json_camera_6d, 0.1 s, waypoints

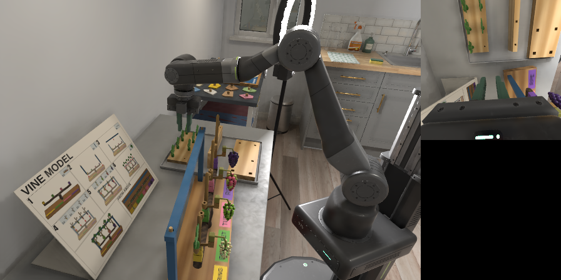R -95 -44 1023, -4 86 50, 98 14 -15, 22. Base. Camera 692, 4 -86 -51
{"arm": {"position": [-0.095, -0.044, 1.023], "rotation": [0.195, -0.487, 0.851, 0.980, 0.135, -0.147], "gripper": 0.022}, "base": [0.000, 0.000, 0.000]}

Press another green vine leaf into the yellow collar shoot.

{"arm": {"position": [-0.090, -0.051, 1.151], "rotation": [0.202, -0.494, 0.846, 0.979, 0.138, -0.153], "gripper": 0.022}, "base": [0.000, 0.000, 0.000]}
